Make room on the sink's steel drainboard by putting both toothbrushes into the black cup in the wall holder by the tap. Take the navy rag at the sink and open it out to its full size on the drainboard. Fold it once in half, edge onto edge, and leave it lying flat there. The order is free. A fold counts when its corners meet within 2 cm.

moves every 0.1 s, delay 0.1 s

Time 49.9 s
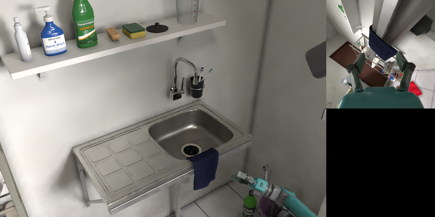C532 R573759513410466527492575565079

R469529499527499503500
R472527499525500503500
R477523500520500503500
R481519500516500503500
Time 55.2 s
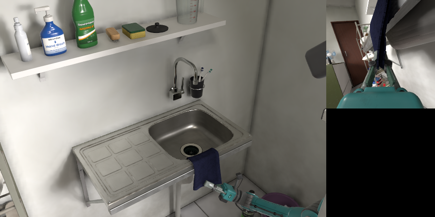C532 R542765509414450505489528595004

hold
hold
hold
hold
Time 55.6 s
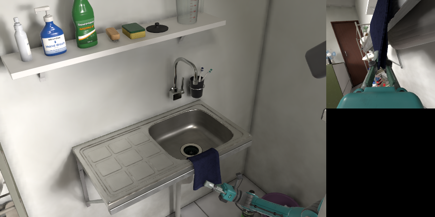C532 R542765509413450505489528595003

hold
hold
R502496497497499498500
R505492493493499495500
R509488487488499491500
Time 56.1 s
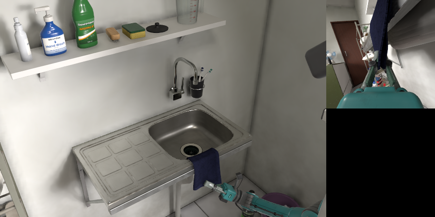C532 R542764509413451505488530595003

R511483482483499489500
R513479480479500487500
R514475480477500485500
R513471482476500485500
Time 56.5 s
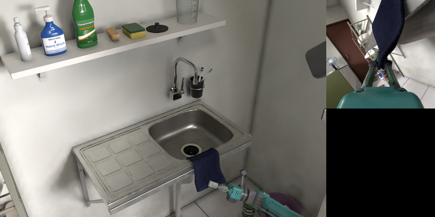C532 R546758502406469513494554584003

R510470486476500486500
R507470488477500486500
R505469491478500486500
R503468494479500487500
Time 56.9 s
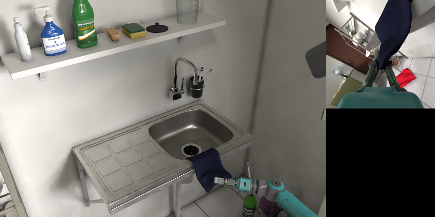C532 R551746495402497520510579560003

R501468496479500487500
R498463499478500486500
R494457504476500485500
R490452508475501485500
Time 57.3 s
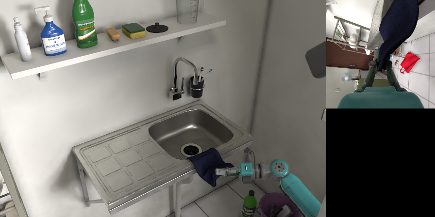C532 R551731494404522517527591533003

R484449511476501486500
R478447513477501490500
R471448514479502494500
R467449515482503498500
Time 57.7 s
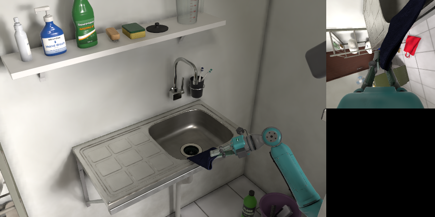C532 R544710499410544507544590499003

R464451516484503501500
R462453516484503502500
R458456514483503502500
R455459513482503501500
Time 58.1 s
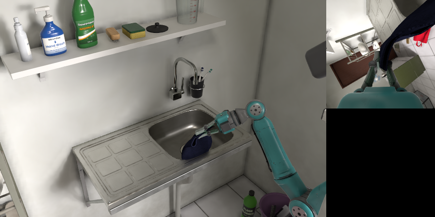C532 R528689506411545498544586474003

R452463512482503501500
R450467512481503501500
R449470511481503500500
R449474512482503500500
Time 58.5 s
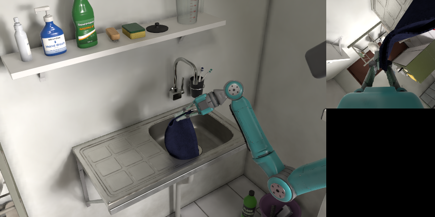C532 R507673512410543489542576450003

R452479515484504500500
R457485519487504500500
R461491523490504500500
R464497526491504500500
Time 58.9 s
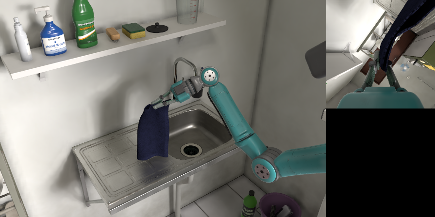C532 R486664519410541483540561432003

R465499527492504500500
R467500527493504500500
R469500526494504500500
R473501526496503500500
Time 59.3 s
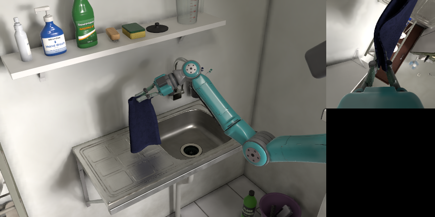C532 R470663531410539482538551423003

R478501525497503500500
R483501524
R488501521
R492501517
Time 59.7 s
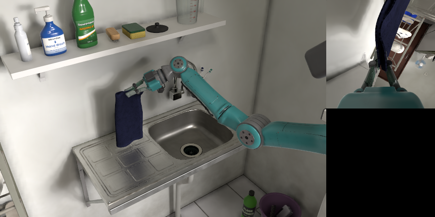C532 R459663542409538482536547419003

R495501512
R497500507
hold
hold
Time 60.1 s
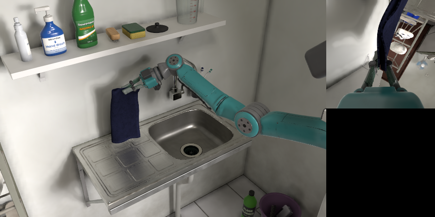C532 R456663547409538483535547419003

hold
hold
hold
hold
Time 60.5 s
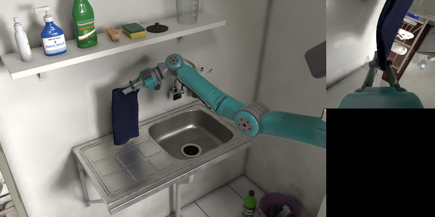C532 R456663548409538483535547419003

hold
hold
hold
hold
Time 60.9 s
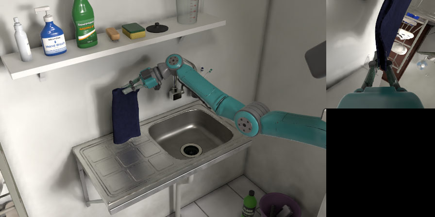C532 R456663548409538483535547419003

hold
hold
hold
R503500497501500500500
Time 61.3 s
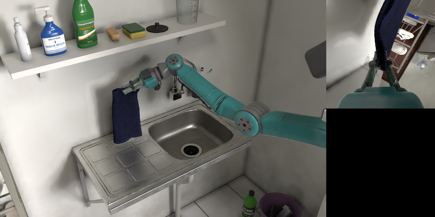C532 R456663548409538483535547419003

R506502493503500500500
R511506486506500500500
R516509480508500500500
R521513476511500501500
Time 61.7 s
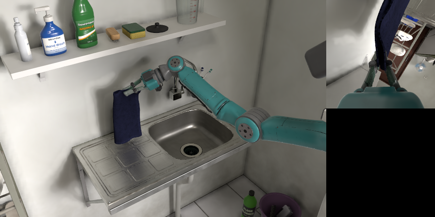C532 R458665545409539485535551422003

R524516474513499501500
R526519473513496501500
R527521473513494501500
R527524475513494502500
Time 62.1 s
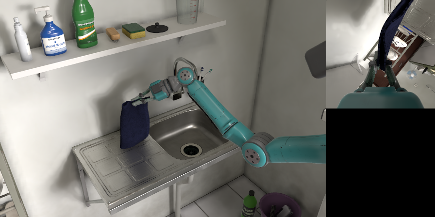C532 R468672534409541491536565433003

R526526476513494503500
R524528477513495504500
R523529477513496504500
R521531477512497504500
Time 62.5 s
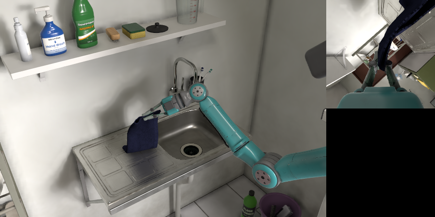C532 R479684523409540492538578450003

R519532478512497504500
R518533479513497505500
R517533480514498505500
R515532480514498504500
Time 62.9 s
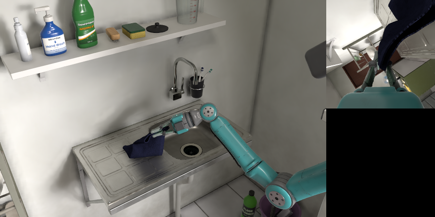C532 R487698514407535495535588467003

R514531480515497503500
R513530480516497503500
R511528481516497503500
R510525481515496501500
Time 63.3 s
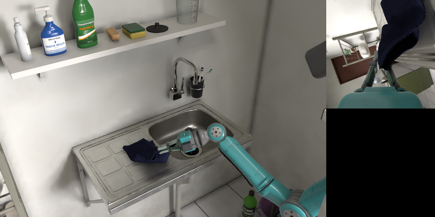C532 R493713505405532499531594489003

R509522482515496499500
R508517484514497498500
R507513487512497498500
R505509490508497499500
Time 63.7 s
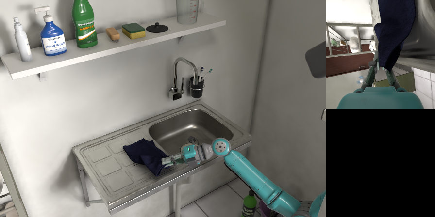C532 R497723497405532502532594512003

R503505493505499499518
hold
R501499499501500500500
hold
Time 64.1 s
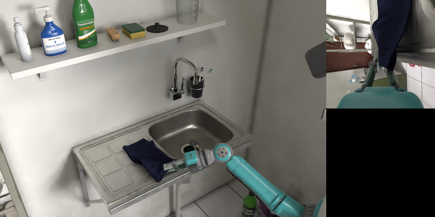C532 R498726494406534503533592520006

hold
hold
R501498499
R504498497
R508497494
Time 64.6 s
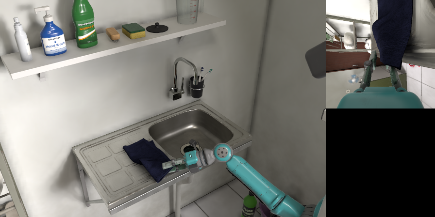C532 R498726494406533502533592521021

R515495491501500498500
R521492489502500497505
R525486491503500496500
R528480496503500495512
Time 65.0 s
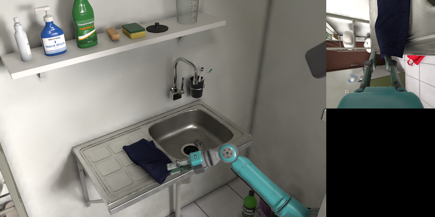C532 R504724491407536503536591522021

R527476502504499495500
R523476507504499494515
R516481507503500495500
R510487505502500497500
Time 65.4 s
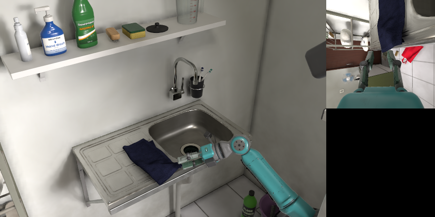C532 R515715491410543505543586527037

R506493502
hold
hold
hold
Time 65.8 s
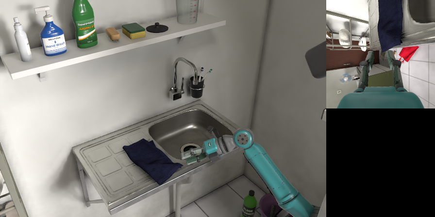C532 R518712493411545506545585528037

R497499503501500496500
R493499507502500492500
R488498514504499486500
R484499520506499479500
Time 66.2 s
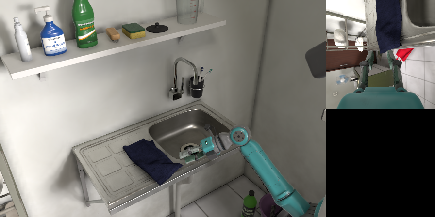C532 R516713495415553506552580530037

R480499525507498473500
R477500528506496469500
R476501530504495469500
R475503530503494470500
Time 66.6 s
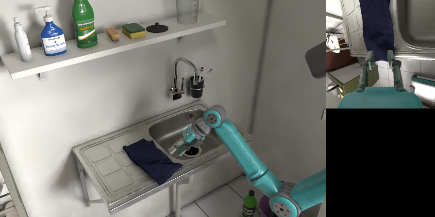C532 R506713507443582508577550539037

R476507529501493472500
R477509528500493474500
R480509525499494478500
R482509521498494481500
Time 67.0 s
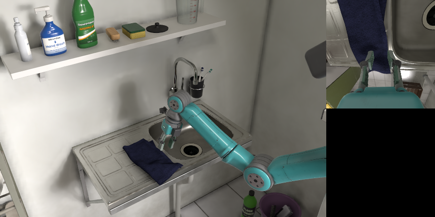C532 R496717520480598504586516548037

R487507517498495485500
R491504511499497491500
R496502506500498496500
R499501502
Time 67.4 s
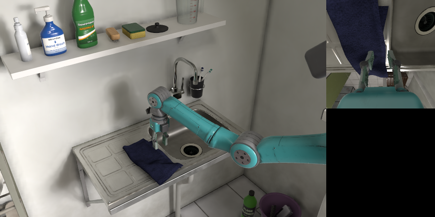C532 R490720526500600500585501553037

R500500500500500500500
hold
hold
hold
R501502500
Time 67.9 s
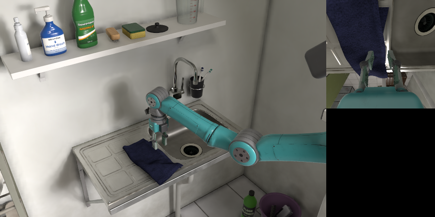C532 R490720527500600500585500553037

R500506502
R498512503
R498516504
R498518504
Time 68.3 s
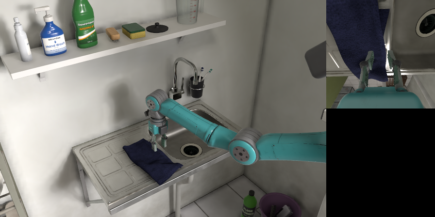C532 R489725528500600499585500553037

R498516503
R499510501
R501505500
hold
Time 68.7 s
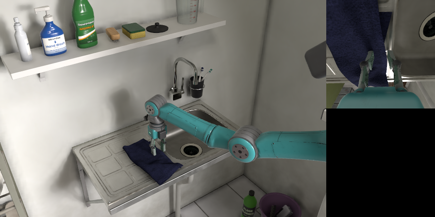C532 R488731529500600499585500553037

hold
hold
R501500499501500500490
hold
hold
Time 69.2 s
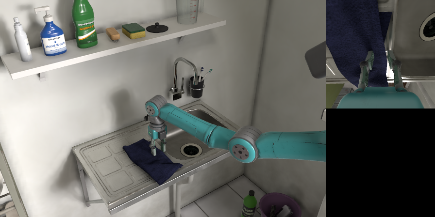C532 R488731529500600500585500553037

hold
hold
hold
R501500499500500500490
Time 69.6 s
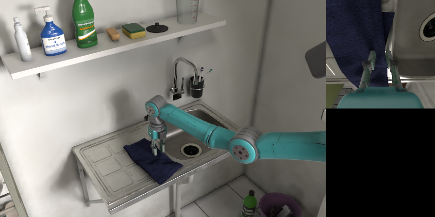C532 R488731529500600500585500553027

R500500498
R499500498500500500490
R498500497
R497500497500500499495
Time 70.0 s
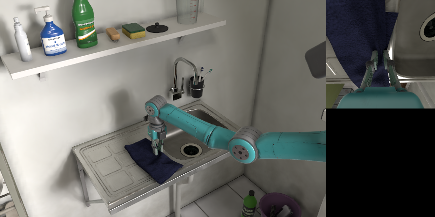C532 R487731529499600500585500553010

R497500496500500499495
R497500496
R497501495
R497501495
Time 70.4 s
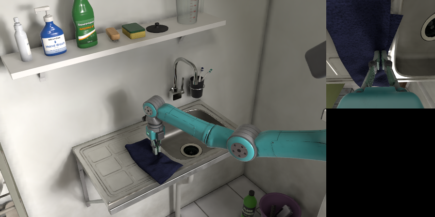C532 R486731528500600500585500553004

R498501497
R500501498500500501490
hold
hold
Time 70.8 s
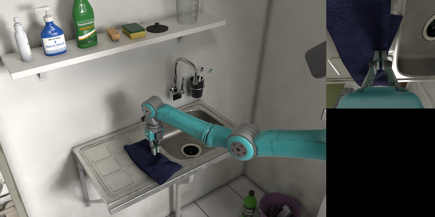C532 R485731527500600500585500553003

hold
R500498498501500500500
R498495497503500501500
R496489495505500502500
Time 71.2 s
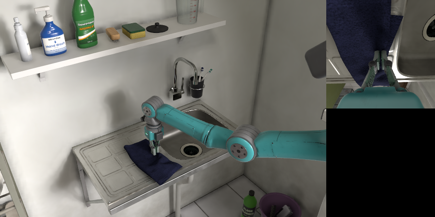C532 R484730527500600501585500553003

R493482493507500503500
R489475490509500504500
R485471488511500505500
R482471486511500506500
